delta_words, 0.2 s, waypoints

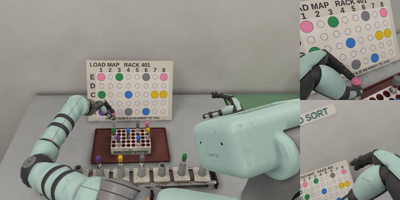R 211 491 604, -82 37 44, 41 -16 90, 81, tips 13 -10 103, 18 89 104, 3 90 105. L -128 730 807, 63 77 1, 4 -1 -100, 5, tips 13 -25 105, 13 -49 106, 6 -37 54. Camera 883, 3 62 78, 100 -5 0

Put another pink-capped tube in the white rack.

R right 0 L down 7 away 1 tipnear 1 close 5t501491497i501509497m500500500
